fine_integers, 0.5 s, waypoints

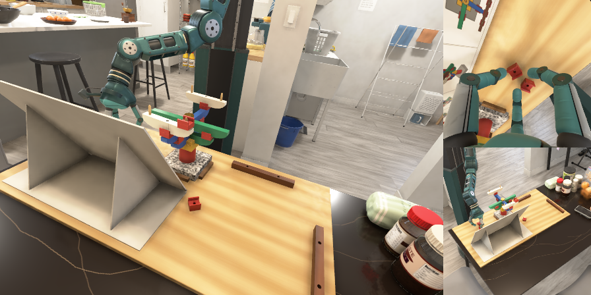R 307 -333 70, 0 1 -100, -92 40 0, 44, tips 0 -30 152, 26 15 152, -26 15 152. Base. Camera 955 -104 444, -83 13 -54, 8 99 12
30653,-33281,6987,-17246,26218,93,4370,0,-3025,15230,2601,1501,15201,-2613,1509,15211,0,0,0

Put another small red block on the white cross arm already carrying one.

30936,-33111,2870,-17262,26223,-131,4337,0,-2973,15238,2597,1526,15196,-2610,1533,15206,-6,0,4
